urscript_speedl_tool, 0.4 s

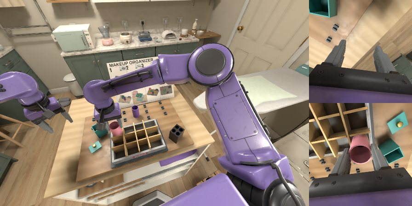R -188 452 292, 0 100 0, -96 0 -30, 48. L -415 419 279, 0 100 0, -72 0 -70, 66. Base. Camera 586, 0 71 70, 100 0 0

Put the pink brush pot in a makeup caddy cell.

speedl(in_tool([-0.002, 0.003, 0.056, 0.00, 0.00, 0.00]), a=5) # right
rq_move(152) # right
speedl(in_tool([0.000, 0.000, 0.000, 0.00, 0.00, 0.00]), a=5) # left
rq_move(75) # left
set_base([0.000, 0.000, 0.000])
